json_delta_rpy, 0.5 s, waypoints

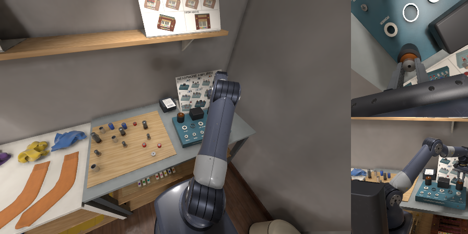R 548 -391 986, 0 -1 -100, 40 92 0, 25. Base. Camera 17 121 1567, 65 -26 -72, -37 -93 0

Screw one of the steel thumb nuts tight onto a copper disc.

{"arm": {"position": {"x": -0.4, "y": 1.0, "z": -0.1}, "rotation": {"roll": 0.1, "pitch": 0.1, "yaw": 0.9}, "grip": 0.32}, "base": {"forward": -0.1, "left": 0.1, "turn_left": 0.0}}
